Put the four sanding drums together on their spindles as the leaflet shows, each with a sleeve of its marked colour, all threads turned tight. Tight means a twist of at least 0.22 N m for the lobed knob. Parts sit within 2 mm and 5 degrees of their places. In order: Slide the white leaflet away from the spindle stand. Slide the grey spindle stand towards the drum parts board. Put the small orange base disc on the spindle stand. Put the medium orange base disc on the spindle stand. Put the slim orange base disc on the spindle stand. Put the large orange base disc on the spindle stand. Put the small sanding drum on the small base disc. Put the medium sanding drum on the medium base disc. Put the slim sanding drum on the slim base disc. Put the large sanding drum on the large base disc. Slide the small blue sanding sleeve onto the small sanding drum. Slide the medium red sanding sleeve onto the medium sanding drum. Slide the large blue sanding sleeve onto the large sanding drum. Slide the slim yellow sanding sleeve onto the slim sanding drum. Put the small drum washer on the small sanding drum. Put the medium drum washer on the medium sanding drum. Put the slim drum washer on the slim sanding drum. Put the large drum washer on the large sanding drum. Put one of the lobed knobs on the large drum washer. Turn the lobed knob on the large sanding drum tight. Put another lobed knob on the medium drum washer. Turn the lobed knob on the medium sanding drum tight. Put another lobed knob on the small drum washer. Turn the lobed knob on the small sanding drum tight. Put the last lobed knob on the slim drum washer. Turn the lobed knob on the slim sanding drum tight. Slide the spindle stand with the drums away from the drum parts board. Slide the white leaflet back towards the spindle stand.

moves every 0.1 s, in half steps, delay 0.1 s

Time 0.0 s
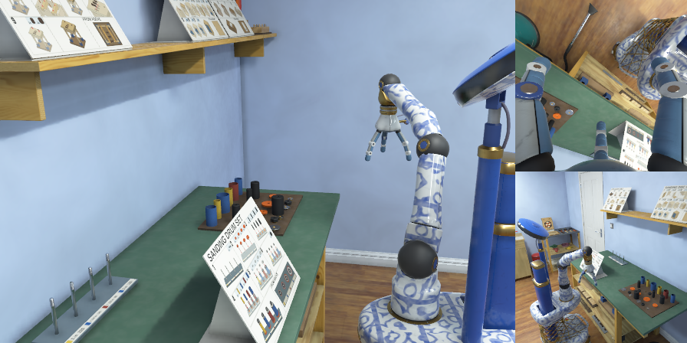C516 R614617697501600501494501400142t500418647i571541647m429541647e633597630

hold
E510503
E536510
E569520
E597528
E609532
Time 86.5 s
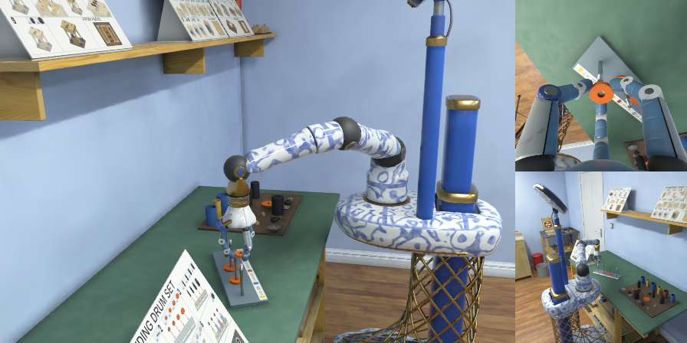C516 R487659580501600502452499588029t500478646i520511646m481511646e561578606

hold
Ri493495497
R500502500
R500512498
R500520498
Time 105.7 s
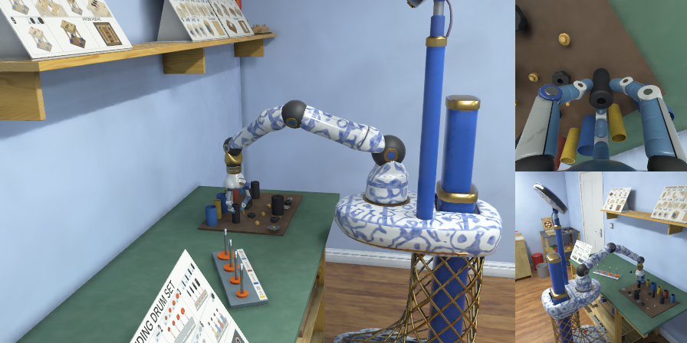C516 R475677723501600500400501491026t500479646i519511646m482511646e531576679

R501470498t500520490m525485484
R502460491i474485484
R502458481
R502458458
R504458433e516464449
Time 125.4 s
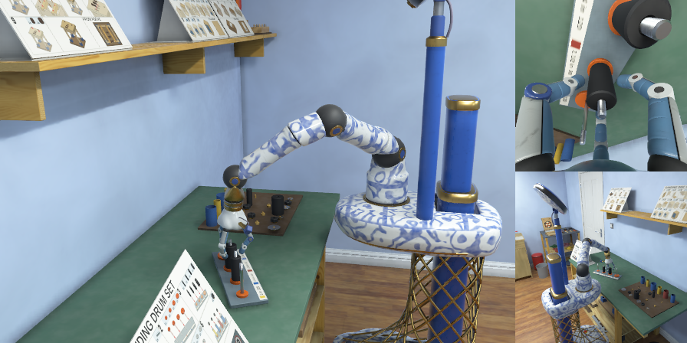C516 R476674621490599510401491490053t500465646i530517646m470517646e553571618

R500464500
R502452500
R501450504
R500458518
R503466536
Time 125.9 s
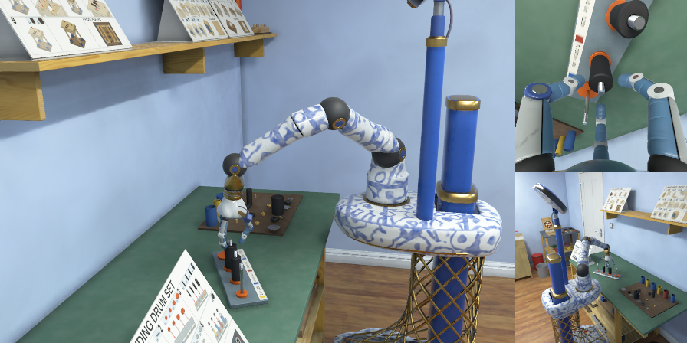C516 R476664622490599510401491489055t500465646i531518647m469517647e555566620

R504470561
R505472581t500503501i496498500m504498500e499468531
R505476598500500498500t500504501i495497500m505497500e495470538
R505480606t500504501m505498500e492470545
R506482610500500498500t500504499i494496498m506497498e489474550
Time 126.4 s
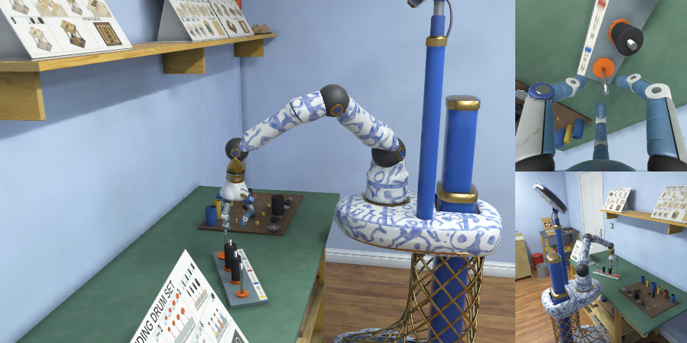C516 R477657638490599510401491489049t500468647i528516647m472516647e556557627

R506484610499500496500t500502500i499499500m501500500e488478550
R506488610t500501500e484484551
R506490610498500499500e484486553
R508490609498500499500
R509492611
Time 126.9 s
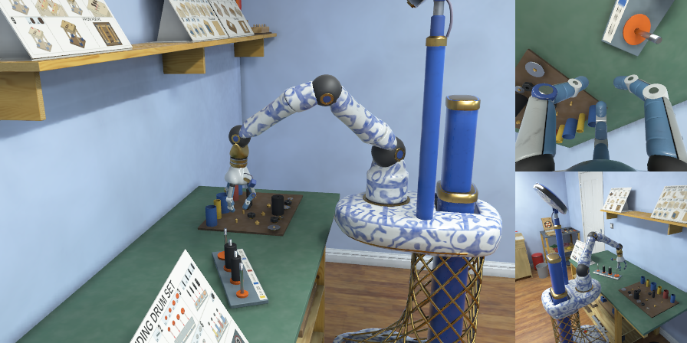C516 R479653670492599507401493489042t500471647i525514647m475515647e553552641

R507494612499500496500
R506494610
R506496610500500498500
R506496610498500499500e479512557
R507498612e477516557
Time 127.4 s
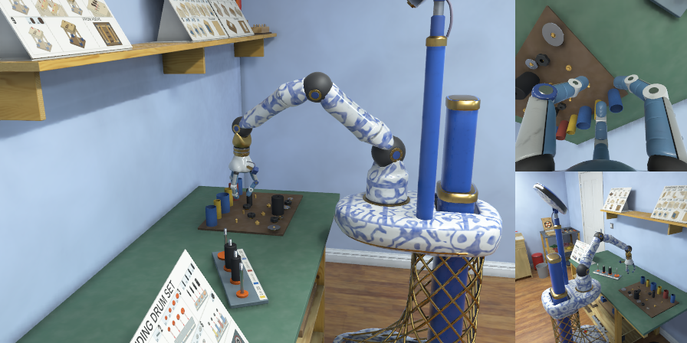C516 R482652700495600506401495489042t500471647i525514647m475515647e548551657

R506500610500500498500
R506502610500500498500
R506502610
R507504612498500500500
R506506610498500499500
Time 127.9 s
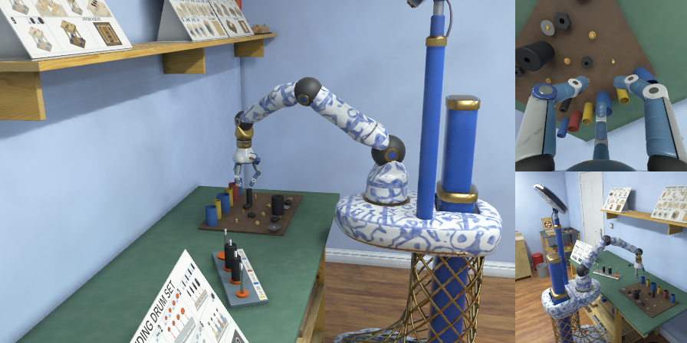C516 R483652729497600504401497489043t500471647i525514647m475515647e542557675

R506510610
R508514609e485550574
R508518607500500500500
R506524601
R505530589
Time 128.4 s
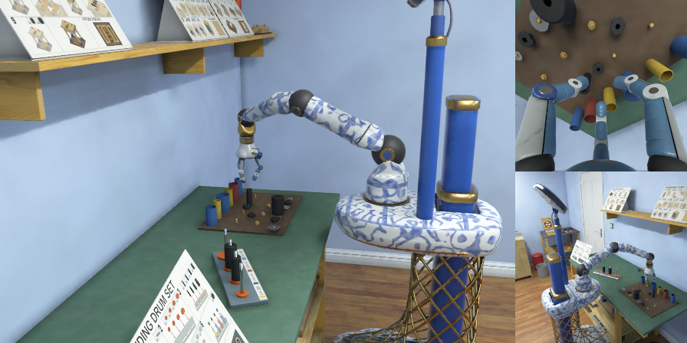C516 R485656758499600502401499489043t500471647i525514647m475515647e539569696

R504532569
R502532543
R501528522
R499516506500500500500
hold
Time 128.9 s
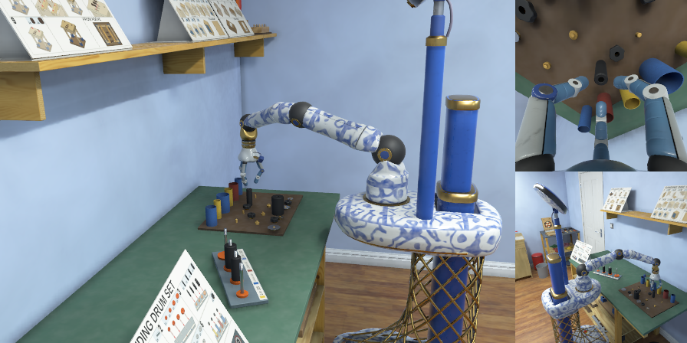C516 R486664771498600502401498489043t500471647i525514647m475515647e539582710

R500500500
hold
R498502500
R498512500
R500522500
R500532500
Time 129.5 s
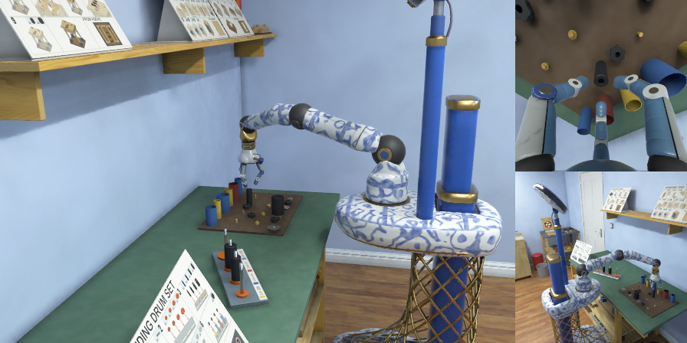C516 R486666771499600501401499489043t500471647i525514647m475515647e539584710

R500536498
R500538500
R500534500
R500526500
R500520500t500504500i496498500m504498500
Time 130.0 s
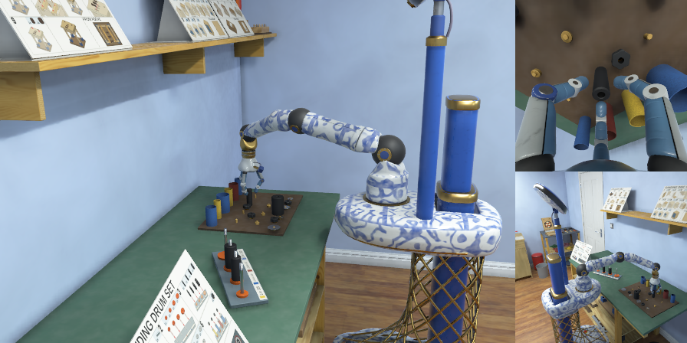C516 R486675771499600501401499489043t500471647i525514647m475515647e538588711

Rt500510500i491495500m509495500
Rt500512500i489494500m511494500
Rt500505498i494496497m506496497
Rt500512495i485491492m515491492
Rt500518491i478487486m521488487
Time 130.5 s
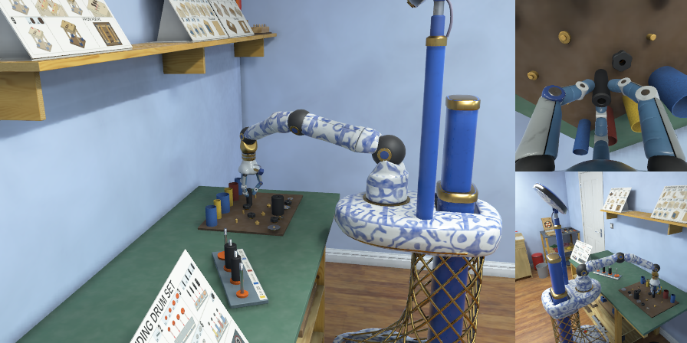C516 R486677771498600501401499489022t500481646i517510646m484509646e538589711

Rt500515494i482490491m516491492
R500494500
R500482500
R499470496i483489490m516490491
R499464488
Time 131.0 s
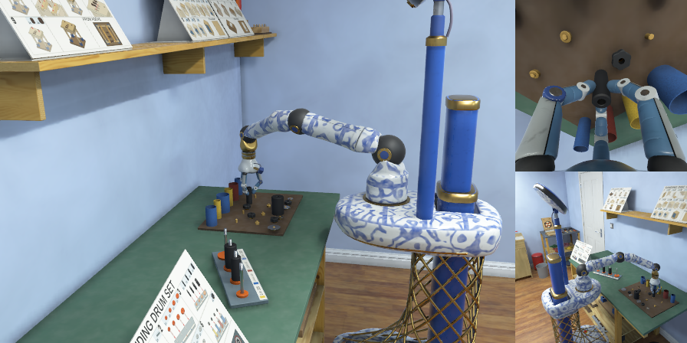C516 R486675771498600501401499489019t500483646i515509646m485509645e538588711

R500466475
R501466454e494452452
R502468432500500500500e492442434
R502468413t500516492i481488489m518490490
R501470401t500518490i478487486m520488487
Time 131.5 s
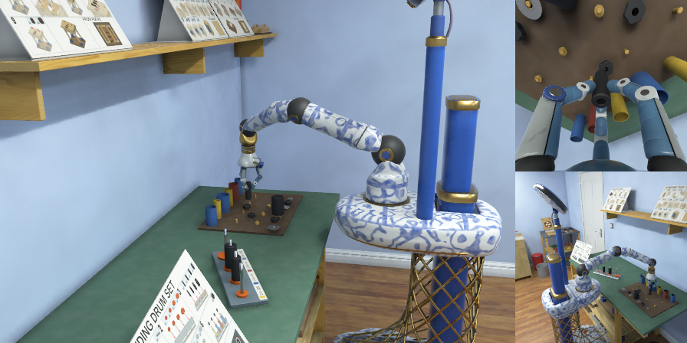C516 R486666759498600502401498489019t500483646i515509646m485509645e537577702

R502472397t500520489i476486484m522487485
R503476394
R503478392
R501478393e515460424
R501478395
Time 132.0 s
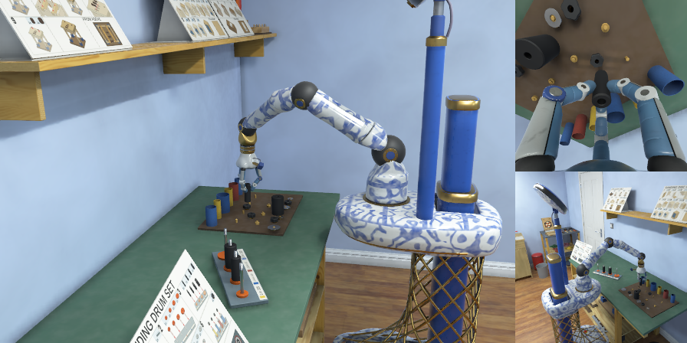C516 R486660732498600502401498489018t500483646i515509646m486509645e540561681

R501480393
R501480393
R501482393m521487486
R501482393t500517491i479487487m519488489e526480438
R501484395t500515492i481488488m516490490
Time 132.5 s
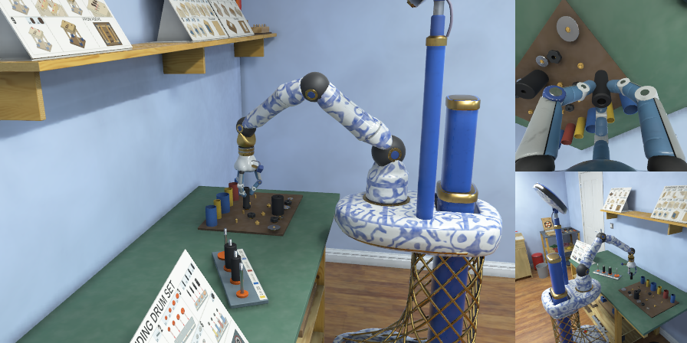C516 R486655706498600503401498489018t500483646i515509646m486509645e546552663

R501484395t500514493i483489490m515491492
R501484393
R503484392
R501486393e527494448
R501486393
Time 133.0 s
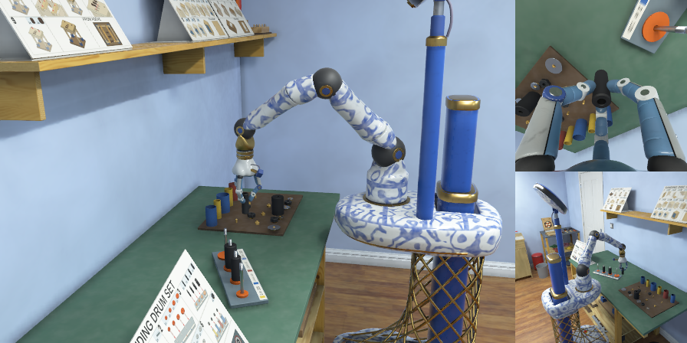C516 R487650678498600503401498489019t500483646i516509646m485509645e554547649

R501488393
R501486393
R501488393
R503488392e520510456
R501488393e518514455
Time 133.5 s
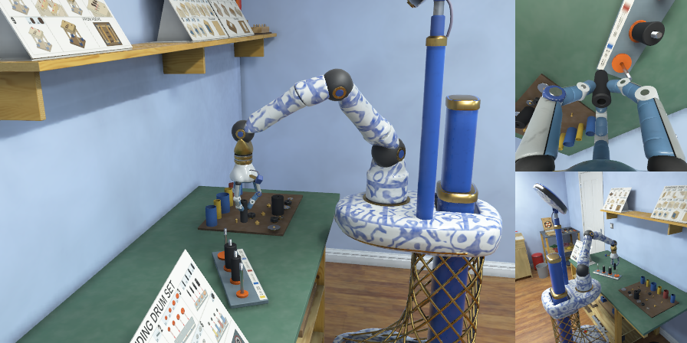C516 R487647649498600503401498489019t500483646i516509646m485509645e560547637

R501490393
R501492393m515490491
R503492392
R503492392
R501492393
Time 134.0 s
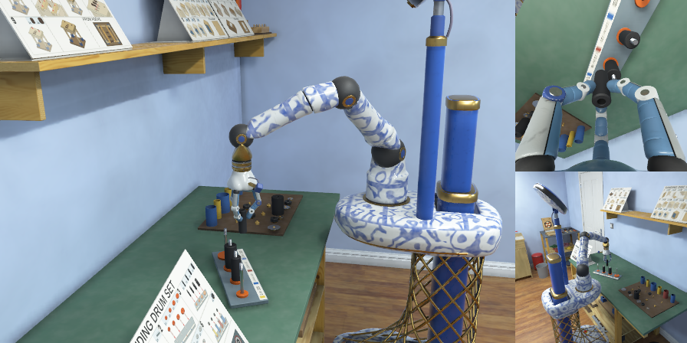C516 R487644617498600503401498489019t500483646i516509646m485509645e564552626

R501496393t500516492i481488488m517489490e500536459
R501498395t500518490i479486486m519488488
R502500397t500520489i476485484m522486486
R501504409
R500508426
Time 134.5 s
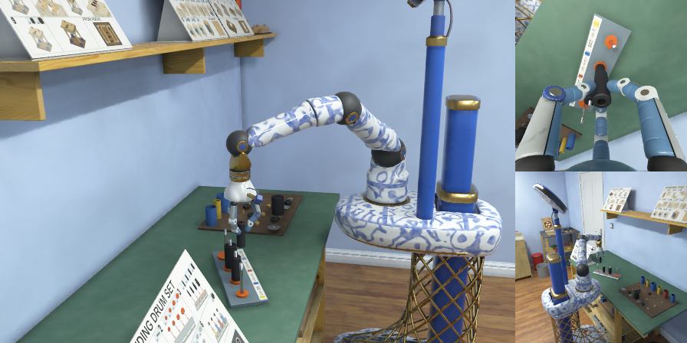C516 R487644589498600504401499489018t500483646i515509646m486509645e563561616

R500512449
R501514469
R501508485t500519489m521487486
Rt500514493i483489490m514490492
hold
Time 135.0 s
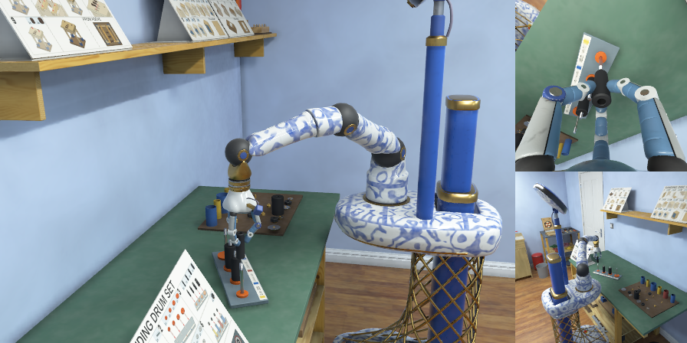C516 R487647579498600503401499489018t500483646i515509646m486509645e561569612

hold
R499506502
R500512502
R500514502498500499500
R500512502
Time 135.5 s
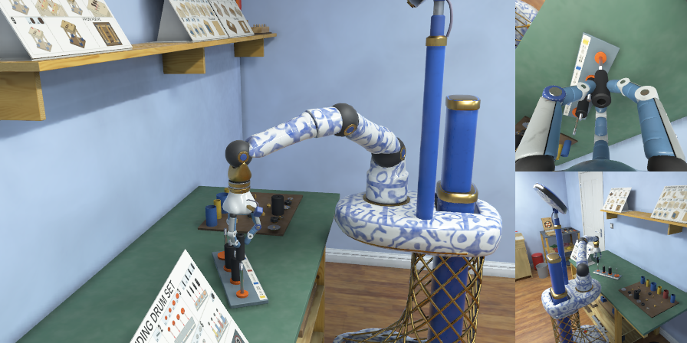C516 R487648579498600503401498489019t500483646i516509646m485509646e561569612

R499512502498500499500
R500514500
R500514500
R500512500
R500516502
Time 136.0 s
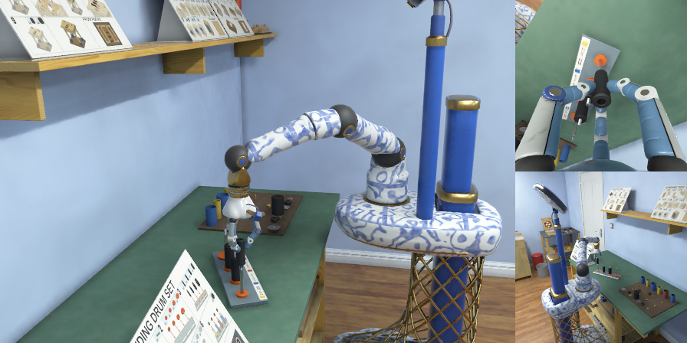C516 R487652579499600501401499489019t500483646i516509646m485509646e560570612

R500522502
R500534500
R500546500
R500556500e499526488
R500558500
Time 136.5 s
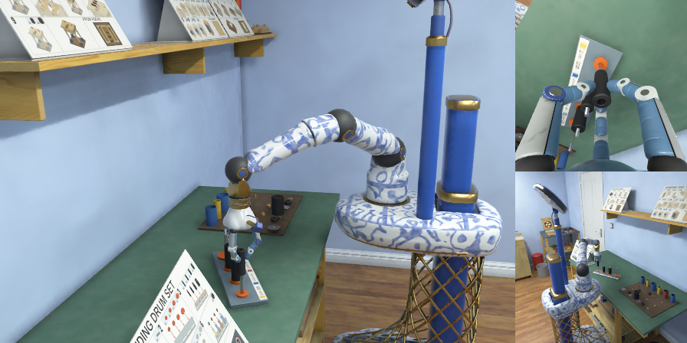C516 R487661579499600501401499489019t500483646i516509646m485509646e559573611

R500554500
R500548502
R500538502
R500526500t500511495i487491493m511493494
R500512500t500504498i495497498m504497498
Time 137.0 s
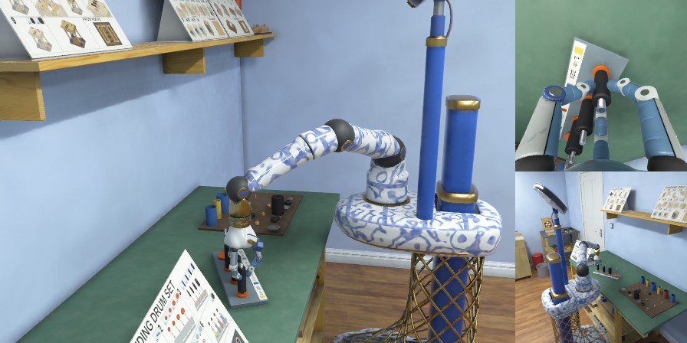C516 R487674579499600501401499489019t500483646i516509646m485509646e557580609

Rt500499500i501500500m499500500
Rt500499500i501501500m499501500
Rt500499500i501501500m498501500
Rt500498500i502501500m498501500
Rt500494500i505503500m495503500
Rt500493500i505503500m494503500
hold
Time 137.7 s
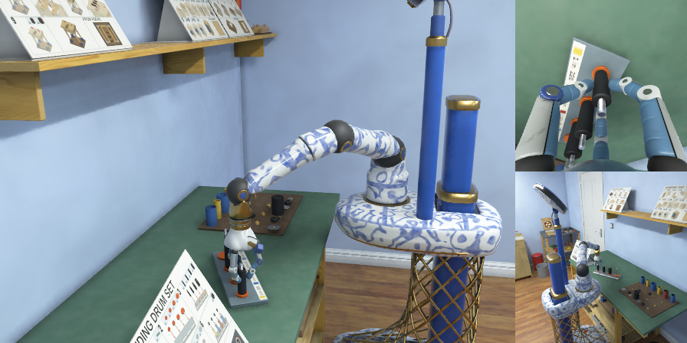C516 R487675579499600501401499489025t500479646i518510646m482510646e557580609

R500498500
R500484500i501501500
R500466500
R500452502
R501444504t500496500i503502500m497502500
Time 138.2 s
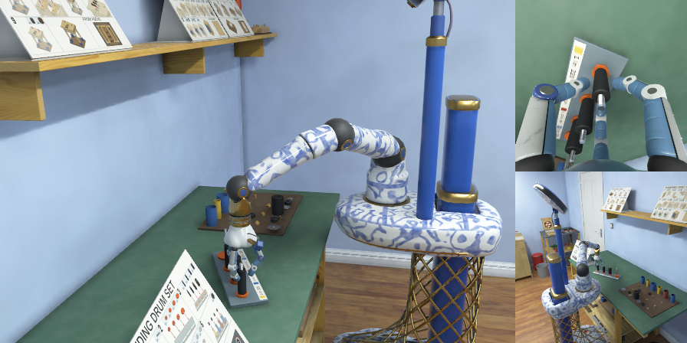C516 R487673579499600501401499489037t500473646i523513646m477513646e557579609

R504446517t500491500i508505500m492505500
R507450535t500486500i512507500m487507500
R511456563
R515464587e525438525
R518472601e524440529
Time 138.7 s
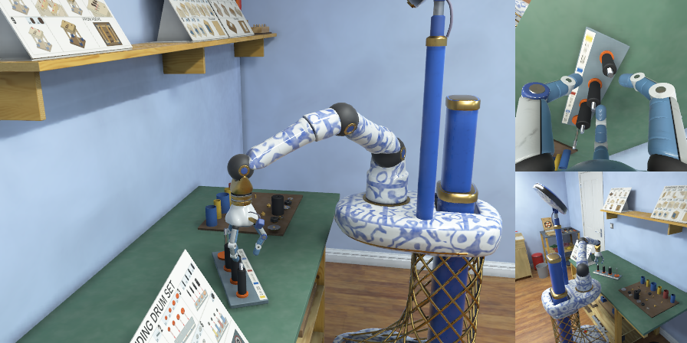C516 R488658587499600501401499489062t500460646i533519647m466519646e561567613

R517478605e519444535
R519484611i501500500
R519488611
R519492611
R517494613
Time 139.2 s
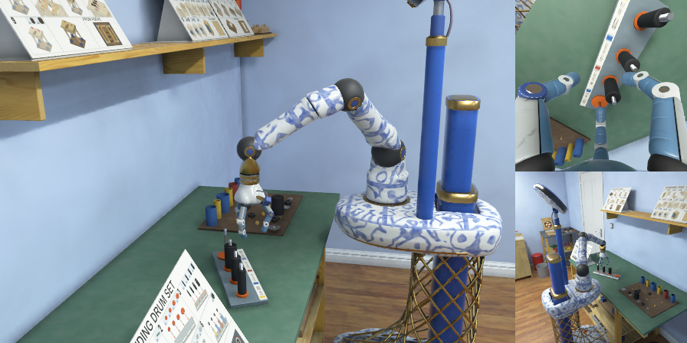C516 R493653612498600500401499489067t500458646i536521646m464520646e566551623

R519496613e502472541
R519496611501500498500
R518498609
R519500611
R519502611
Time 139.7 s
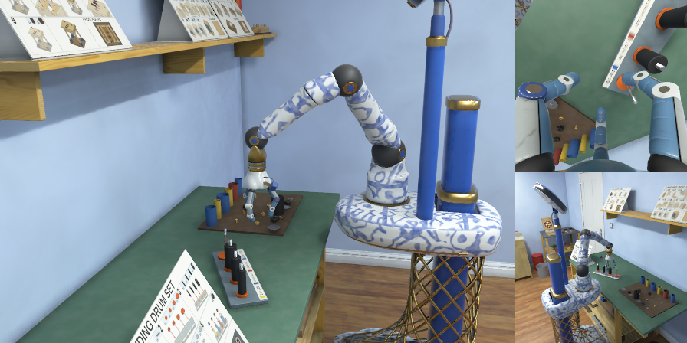C516 R498651644499600500401499489067t500458646i536521646m464520646e566543636

R519502611e490488542
R519504611e487492540
R518504609e486496543
R518506609e482498544
R519506611e480502546
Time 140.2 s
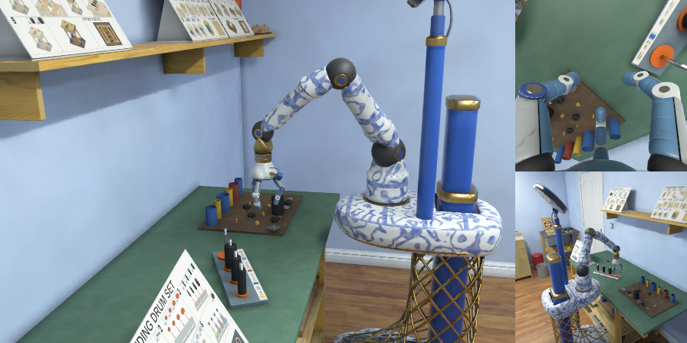C516 R503652674500600500401500489067t500458646i536521646m464520646e564540648

R519508611e478504546
R520508608
R518510609
R518510609
R518512609500500498500
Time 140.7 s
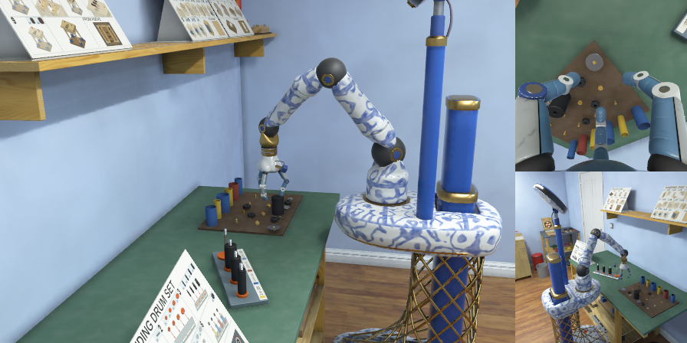C516 R509654703500600500401500489067t500458646i536521646m464520646e558541662

R520514608
R518518609502500500500e472526556
R517520605e472530556
R516522593e476530555
R513522579
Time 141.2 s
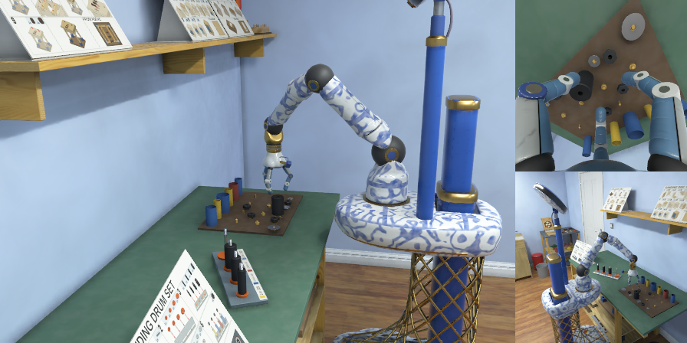C516 R514659731501600499401501489067t500458646i536521646m464520646e551547678

R510522557
R506522534
R503514514
R501504504
hold
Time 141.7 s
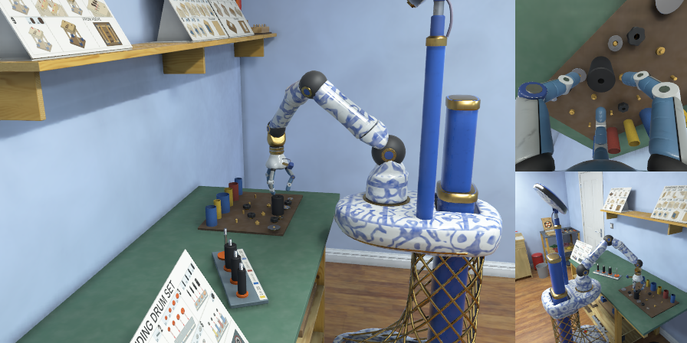C516 R516665745501600500401501489067t500458646i536521646m464520646e548553687

hold
R500514500
R500528500
R500542500
R500548498
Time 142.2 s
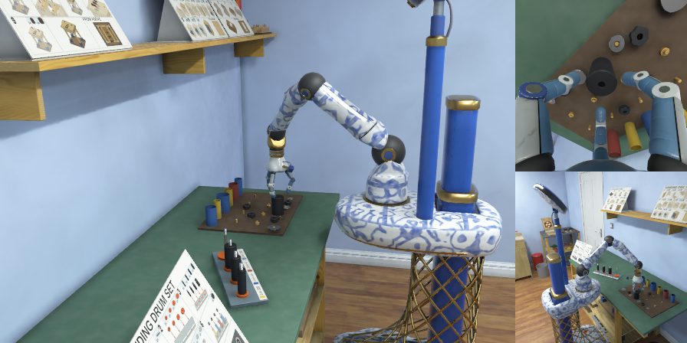C516 R517668745501600500401501489067t500458646i536521646m464520646e547554688

R500542498
R500530500t500502500i498499500m502499500
R500516500t500508500i493496500m507497500
Rt500511500i490494500m510495500
Rt500510500i491495500m510495500
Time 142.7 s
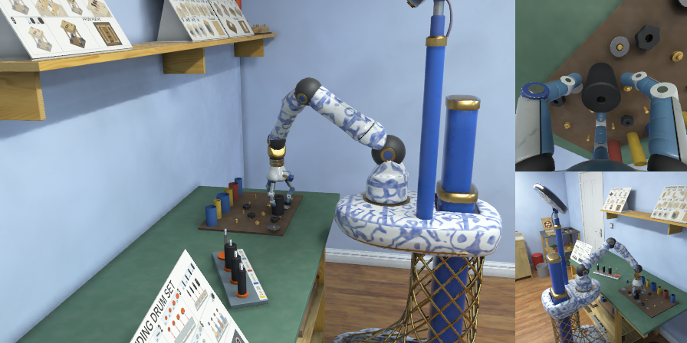C516 R516677745501600500401501489059t500463646i532518647m467519646e544559691

Rt500505499i493496498m507496499
Rt500511496i485491494m514492495
Rt500519492i476486488m522487489
R500496500t500520492i475485487m524486488
R500482500i476486488
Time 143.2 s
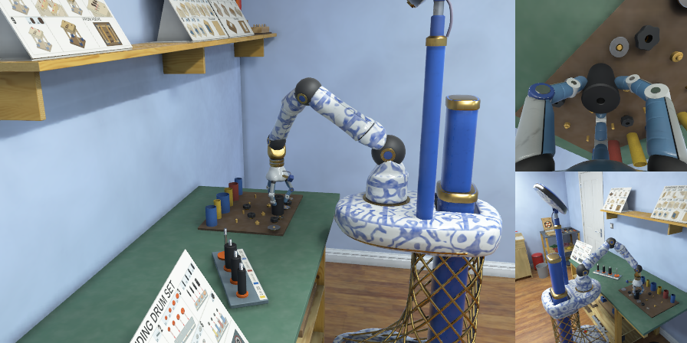C516 R516677744501600500401501489044t500470646i526515646m474515645e544559691

R500468500i477486488
R498460492
R493458481e510480473
R482456459e509478459
R473456439e510474448
